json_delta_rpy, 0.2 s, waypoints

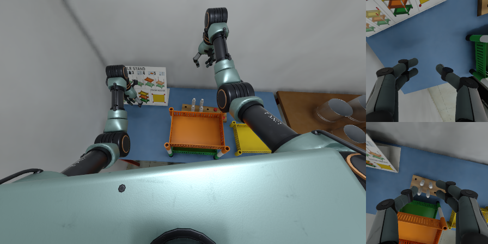R 708 -184 391, 19 3 -98, 10 -100 -1, 35, tips 0 -27 146, 12 26 146, -12 26 147. L 584 235 241, 0 0 -100, -54 -84 0, 36, tips 0 27 145, 12 -26 146, -12 -26 147. Base. Camera 119 -6 864, 45 -5 -89, -11 -99 0

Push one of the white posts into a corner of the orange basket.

{"right": {"position": {"x": -54.7, "y": -1.6, "z": -87.5}, "rotation": {"roll": -0.6, "pitch": 4.8, "yaw": 2.9}, "thumb": {"thumb_x": 0.0, "thumb_y": -0.1, "thumb_z": 0.0}, "index": {"index_x": 0.0, "index_y": 0.1, "index_z": -0.1}, "middle": {"middle_x": 0.0, "middle_y": 0.1, "middle_z": -0.1}}, "left": {"position": {"x": -0.8, "y": 0.1, "z": 0.5}, "thumb": {"thumb_x": 0.0, "thumb_y": 0.1, "thumb_z": 0.0}, "index": {"index_x": 0.0, "index_y": -0.1, "index_z": -0.1}, "middle": {"middle_x": 0.0, "middle_y": -0.1, "middle_z": -0.1}}, "base": {"forward": -0.3, "left": 0.1, "turn_left": 0.0}}
